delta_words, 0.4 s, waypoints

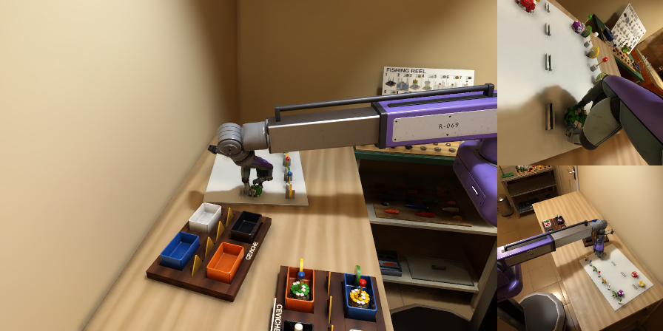R 25 569 948, 6 100 -6, 63 1 78, 20, tips 15 20 122, 15 74 123, 7 36 87, -9 31 78, -18 32 70. Base. Camera 599, 0 46 89, 100 -1 0

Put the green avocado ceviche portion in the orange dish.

R down 2 close 19t500507499i501493500m500499497r500499498l501500498 B500500500
